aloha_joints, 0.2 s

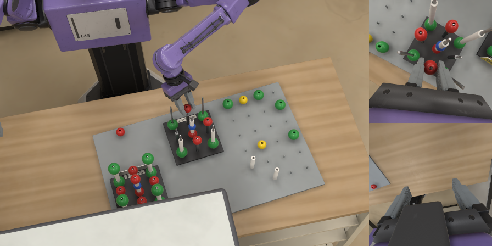R joints 156 -3 -23 77 42 -98 8, 528 -363 1089, 0 0 -100, 0 -100 0, 94. L joints 144 60 44 134 57 94 68, 440 258 929, 36 21 -91, 50 -87 0, 29. Torso joints 649. Base. Camera 1349 203 2542, -47 2 -88, 12 99 -4
[2.522, 1.055, 0.775, 2.341, 0.991, 1.648, 1.185, 0.31, 2.714, -0.051, -0.406, 1.337, 0.735, -1.716, 0.139, 1.00, 0.649, 0.000, 0.000, 0.000]

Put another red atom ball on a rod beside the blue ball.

[2.487, 1.054, 0.759, 2.350, 0.959, 1.618, 1.223, 0.22, 2.714, -0.051, -0.406, 1.337, 0.734, -1.716, 0.139, 1.00, 0.648, 0.000, 0.000, 0.000]
